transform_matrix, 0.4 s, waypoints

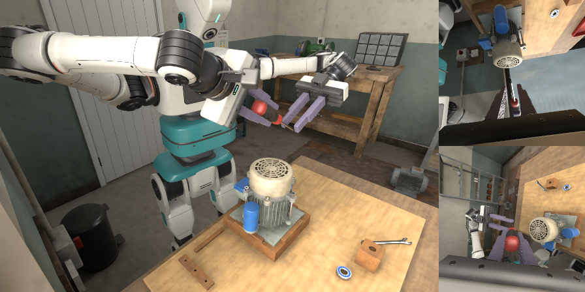R 446 -45 391, -10 82 -56, 7 -56 -83, 29. L 432 60 332, 11 -89 -44, 99 12 0, 30. Base. Camera 808 -420 597, -73 49 -49, 57 82 -2
right matrix: 0.993 0.066 -0.096 0.446 0.116 -0.557 0.822 -0.045 0.000 -0.828 -0.561 0.391; gripper: 0.029
left matrix: -0.056 0.993 0.109 0.432 0.436 0.122 -0.892 0.060 -0.898 -0.002 -0.440 0.332; gripper: 0.030
base: 0.000 0.000 0.000

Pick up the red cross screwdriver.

right matrix: 0.993 0.066 -0.096 0.446 0.116 -0.556 0.823 -0.045 0.001 -0.829 -0.560 0.392; gripper: 0.000
left matrix: -0.055 0.993 0.109 0.430 0.434 0.122 -0.893 0.073 -0.899 -0.002 -0.437 0.339
